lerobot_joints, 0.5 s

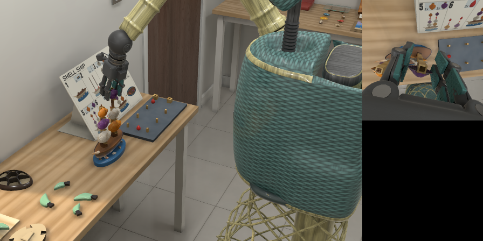R joints 146 -1 32 111 128 38 89, 695 23 259, 28 -11 -95, -37 -93 0, 44. Torso joints 611. Base. Camera -231 1483 1134, 34 -79 -50, -91 -41 2
{"j1.pos": 146.5, "j2.pos": -1.0, "j3.pos": 31.9, "j4.pos": 111.1, "j5.pos": 128.5, "j6.pos": 38.2, "j7.pos": 89.3, "grip.pos": 39, "t1.pos": 611.0, "forward.pos": 0.0, "left.pos": 0.0, "turn_left.pos": 0.0}

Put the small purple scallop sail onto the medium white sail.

{"j1.pos": 144.9, "j2.pos": -2.6, "j3.pos": 30.4, "j4.pos": 111.5, "j5.pos": 126.9, "j6.pos": 35.5, "j7.pos": 91.2, "grip.pos": 31, "t1.pos": 611.0, "forward.pos": 0.0, "left.pos": 0.0, "turn_left.pos": 0.0}
